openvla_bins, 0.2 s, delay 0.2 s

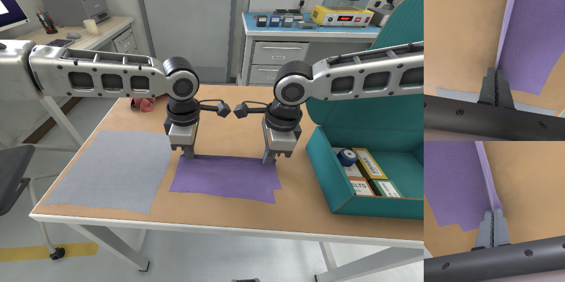R 143 46 462, 0 70 71, 8 -71 70, 2. L -58 33 473, 0 69 72, -8 72 -69, 2. Base. Head -3 46. Camera 393, 0 -70 -72

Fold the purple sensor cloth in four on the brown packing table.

128 127 131 128 128 128 9 128 128 131 128 128 128 13 128 128 128 128 128
